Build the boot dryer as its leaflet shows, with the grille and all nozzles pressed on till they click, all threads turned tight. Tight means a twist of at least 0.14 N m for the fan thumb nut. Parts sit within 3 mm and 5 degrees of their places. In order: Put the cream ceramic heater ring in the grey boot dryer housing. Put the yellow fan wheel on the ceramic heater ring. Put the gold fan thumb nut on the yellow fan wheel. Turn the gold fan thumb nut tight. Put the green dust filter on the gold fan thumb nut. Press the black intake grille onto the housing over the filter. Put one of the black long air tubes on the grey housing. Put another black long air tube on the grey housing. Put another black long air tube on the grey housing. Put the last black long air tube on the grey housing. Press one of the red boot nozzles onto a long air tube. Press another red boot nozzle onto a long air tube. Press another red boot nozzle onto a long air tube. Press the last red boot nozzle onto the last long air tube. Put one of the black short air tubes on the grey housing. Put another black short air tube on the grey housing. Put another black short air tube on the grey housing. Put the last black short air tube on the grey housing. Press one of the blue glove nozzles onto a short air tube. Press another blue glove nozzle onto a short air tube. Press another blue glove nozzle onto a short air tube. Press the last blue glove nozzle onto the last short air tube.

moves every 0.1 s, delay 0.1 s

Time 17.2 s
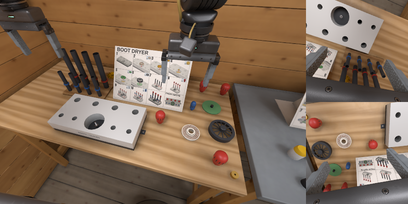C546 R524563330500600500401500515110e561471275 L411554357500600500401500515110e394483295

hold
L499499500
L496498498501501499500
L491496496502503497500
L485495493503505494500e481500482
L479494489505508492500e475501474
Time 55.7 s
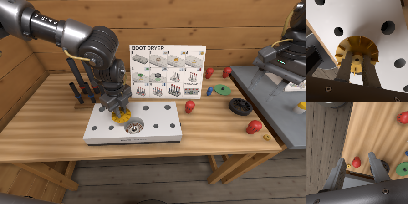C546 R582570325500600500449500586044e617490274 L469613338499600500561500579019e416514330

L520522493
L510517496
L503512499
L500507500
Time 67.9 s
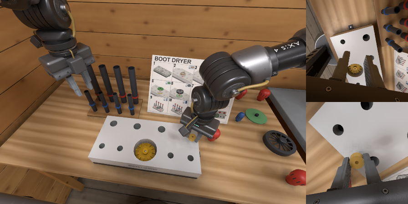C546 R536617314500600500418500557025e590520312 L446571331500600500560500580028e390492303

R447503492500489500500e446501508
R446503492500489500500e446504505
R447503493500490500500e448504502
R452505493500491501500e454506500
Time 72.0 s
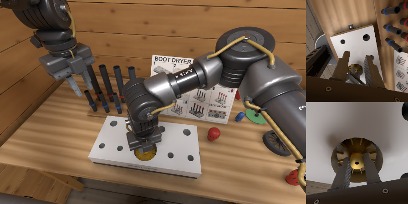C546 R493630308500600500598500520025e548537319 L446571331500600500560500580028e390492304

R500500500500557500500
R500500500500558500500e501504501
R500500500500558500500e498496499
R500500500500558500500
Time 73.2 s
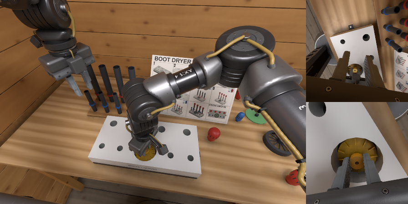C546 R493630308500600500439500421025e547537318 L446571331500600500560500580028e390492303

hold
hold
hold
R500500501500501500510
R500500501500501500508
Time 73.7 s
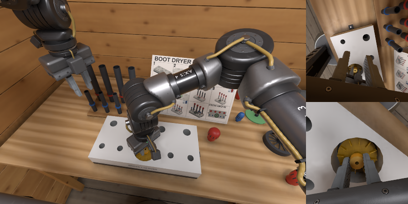C546 R493630308500600500423500436025e547538319 L446571331500600500560500580028e390492303

hold
hold
R500500499500487500500
R500500499500465500500e498491498
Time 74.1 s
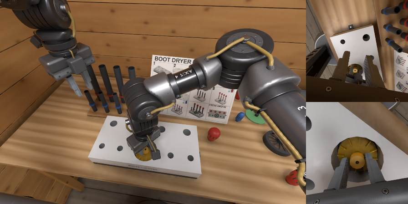C546 R493630308500600500423500436033e548538319 L446571331500600500560500580028e390492303

R500500499500448500500
R500500500500442500500
R500500500500441500500
R501500500500442500500e497488497
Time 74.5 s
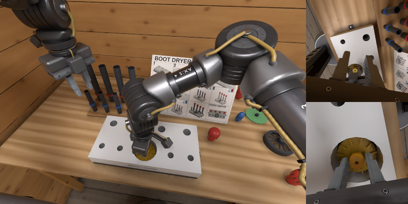C546 R493630308500600500484500401033e546534318 L446571331500600500560500580028e390492303

R501499500500442500500
R500499500500442500500
R500500500500440500500e496487496
R500500500500441500500
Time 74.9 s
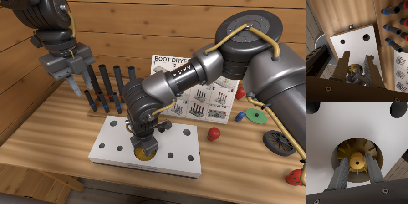C546 R493630308500600500561500421033e545530317 L446571331500600500560500580028e390492303

R500500500500441500500
R500500499500441500500e494488495
R500500500500441500500
R500499500500441500500
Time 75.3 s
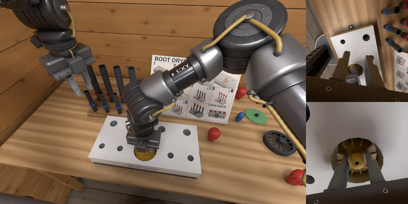C546 R493630308500600500598500481033e543525315 L446571331500600500560500580028e390492303

R500499500500441500500e501499500
R501500500500441500500
R500501500500441500500
R500500500500441500500e501500500
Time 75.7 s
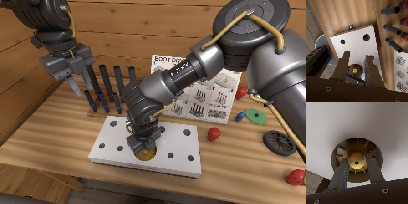C546 R493630308500600500574500567033e542523314 L446571331500600500560500580028e390492303

R500499500500441500500
R500499500500441500500e504502502
R500500500500442500500
R500501500500441500500
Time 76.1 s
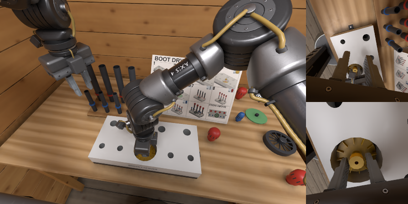C546 R493630308500600500500500600033e541523313 L446571331500600500560500580028e390492303

R500500500500441500500e501502501
R500499499500441500500
R500500500500441500500e502502501
R501500500500441500500e501502501
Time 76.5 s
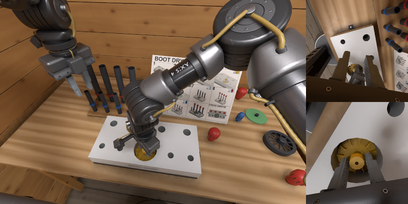C546 R493630308500600500434500575033e542523314 L446571331500600500560500580028e391492303

R500500500500442500500
R500500500500441500500
R500500500500453499500
R500499500500476500500
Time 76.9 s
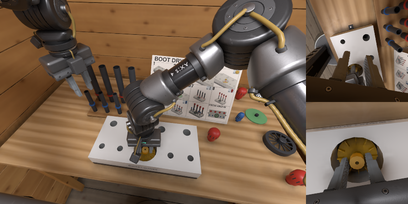C546 R493631308500600500400500493033e541522313 L446571331500600500560500580028e390492303

R500500500500493500500
hold
R501500500500500500493
hold
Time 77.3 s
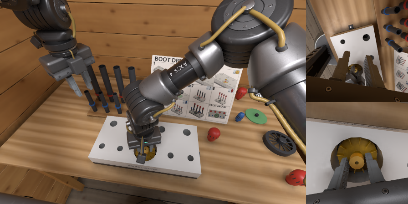C546 R493631308500600500402500480033e540521312 L446571331500600500560500580028e390492303

hold
hold
R500500500500500500493
hold
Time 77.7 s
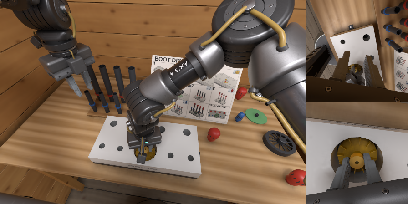C546 R493630308500600500402500480026e540521313 L446571331500600500560500580028e390492303

hold
hold
R500500500500513500500
R500500500500535500500
R500500500500552500500
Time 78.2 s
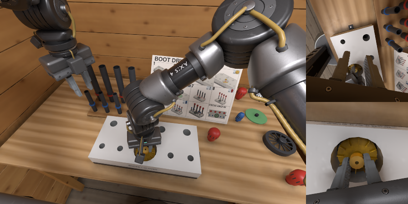C546 R493630308500600500400500492026e541521313 L446571331500600500560500580028e390492303

R500500500500558500500
R500500500500558500500
R500500500500558500500
R500500500500559500500e505510504
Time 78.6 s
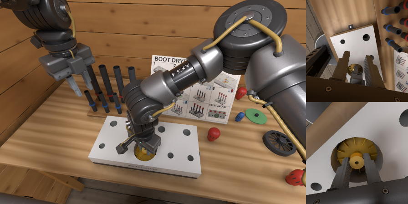C546 R493631308500600500425500566026e543526315 L446571331500600500560500580028e390492303

R500500500500560501500
R500500500500560501500
R500500500500559500500
R500500500500558500500
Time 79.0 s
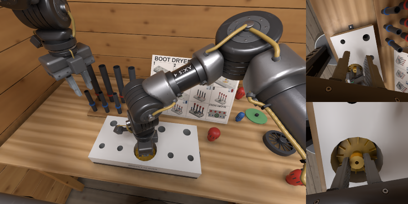C546 R493630308500600500498500600026e545530317 L446571331500600500560500580028e390492303

R500500500500559500500e504508503
R500500501500559500500
R500500501500559500500
R500500501500559500500
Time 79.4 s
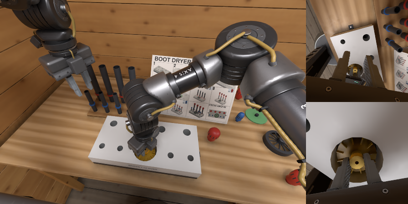C546 R493630308500600500565500576026e547534318 L446571331500600501560500580028e390492303

R500500501500559500500e501505501
R500500501501560500500e500498500
R500500501501559500500
R500500501500559500500e502503501
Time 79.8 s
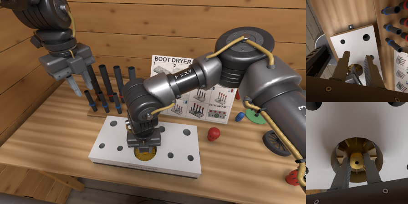C546 R493631308500600500600500493026e547537319 L446571331500600500560500580028e390492304

R500500501500558500500e499496499
R500500501500559500500
R500500500500558500500e502501501
R500500500500559500500e499494499
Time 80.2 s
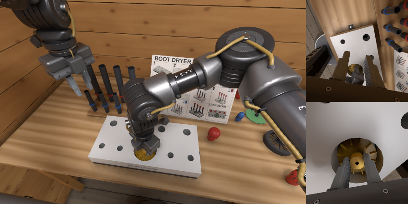C546 R493630308500600500563500422026e547537319 L446571331500600500560500580028e390492303

R500500500500559500500
R500500500500559500500
R499500500500559500504e500499500
R499500500500559500500e498495499
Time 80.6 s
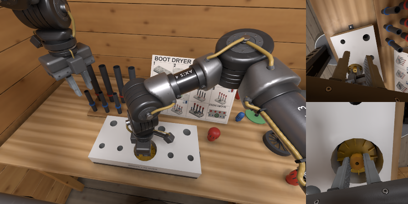C546 R493630308500600500485500401025e548538319 L446571331500600500560500580028e390492303

R499500501501558500500
R499500501500546500500
R500500501500525501500
hold
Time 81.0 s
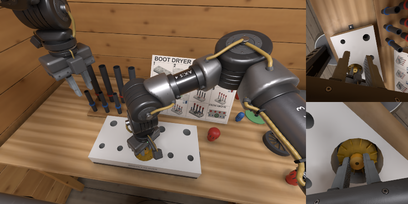C546 R493631308500600500428500431025e548539319 L446571331500600501560500580028e390492304

hold
R500500501500500500500
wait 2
R500500501500500500510
R500500501500500500509
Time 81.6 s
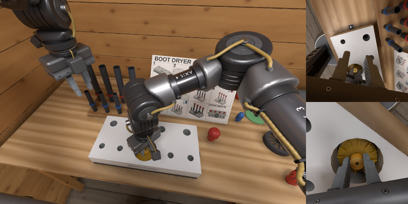C546 R493631308500600500423500437025e548539319 L446571331500600500560500580028e390492304

hold
R500500500500499500500
R500500500501495500500
R500500500501477500500e497491498
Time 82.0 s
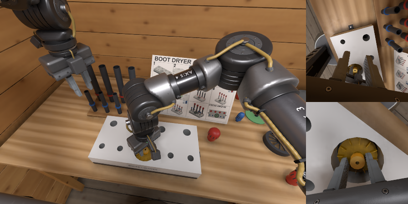C546 R493631308500600500423500437034e548539319 L446571331500600500560500580028e390492303

R500500499500456500500
R500499499500444500500
R500500499500441500500
R500500500500441500500
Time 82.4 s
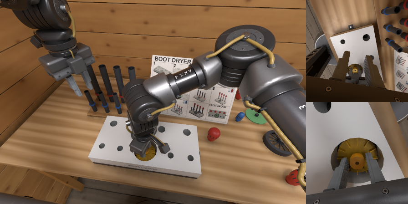C546 R493631308500600500463500407034e547536318 L446571331500600500560500580028e390492303

R501500500500441499500e495487496
R500499500500441500500
R500499500500441500500
R500500500500441500500e495488496
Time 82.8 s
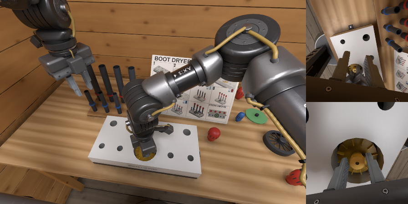C546 R493630308500600500544500410034e545531317 L446571331500600500560500580028e390492303

R501500500500441500500
R500500500500441500500
R500500500500441500500
R500499500500442500500e493487494
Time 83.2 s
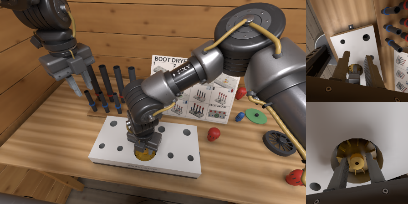C546 R493631308500600500593500462034e543527315 L446571331500600500560500580028e390492303

R501499500500442500500
R500500500500441500500e499498499
R500500500500441500500
R500500500500442500500e501502501
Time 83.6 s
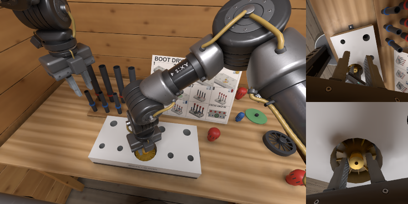C546 R493631308500600500586500552034e542523314 L446571331500600500560500580028e390492304

R500500500501441500500e501501501
R500500499500441500500
R500500500500441500500e500501500
R500500500500441500500
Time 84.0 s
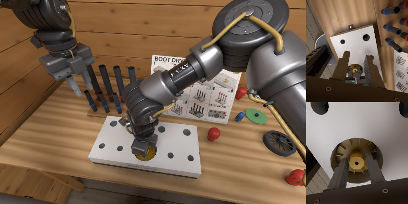C546 R493631308500600500521500598034e541523314 L446571331500600500560500580028e390492303

R500500500500441500500
R501500500500441500500e500500500
R500499500500441500500
R500500500500441500500e501501501
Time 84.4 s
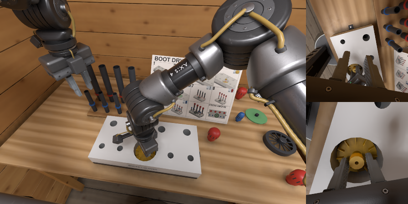C546 R493631308500600500442500582034e541522313 L446571331500600500560500580028e390492303

R500500500500441500500e501503501
R500500500500441500500
R500500500500445500500
R500500500500464500500
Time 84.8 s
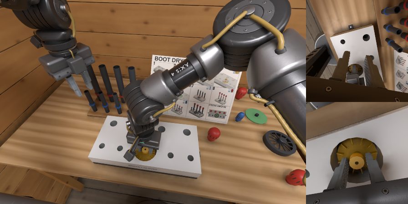C546 R493630308499600500401499512034e542523314 L446571331500600500560500580028e390492303

hold
hold
R501500500500500500493
hold
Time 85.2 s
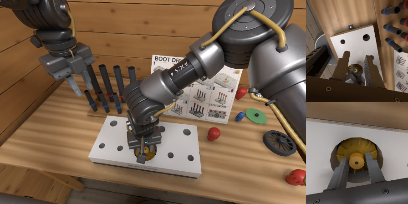C546 R493631308499600500402499480034e541521313 L446571331500600500560500580028e390492303

R500499499500500500493
hold
R500499499500504499493
R500499499500523500500
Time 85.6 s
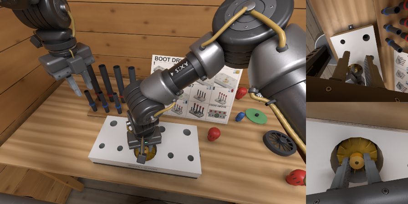C546 R493631308499600500402499481026e541521313 L446571331500600500560500580028e390492303

R500500500500544500500
R500500500500556500500
R500500500500559500500
R500500500500559501500
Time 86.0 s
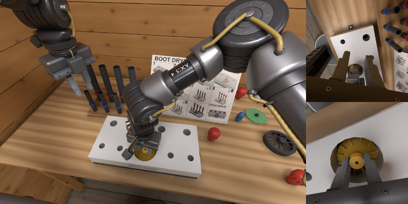C546 R493631308500600500408500540026e542524314 L446571331500600500560500580028e390492303

R500500500500559501500
R500500500500559500500
R500500500500559500500
R499500500500559501500
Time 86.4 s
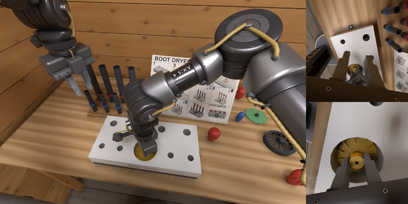C546 R493631308500600500467500595026e545529316 L446571331500600500560500580028e390492303

R499500500500559501500e504509503
R499500500500559500500
R499500500500559500500
R499500501500558500500
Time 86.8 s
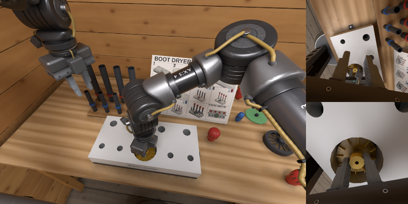C546 R493631308500600500548500588026e546534318 L446571331500600500560500580028e390492303

R500500501500559501500
R500500501501558501500e500502500
R500500501500559500500e499495499
R500500501500559500500
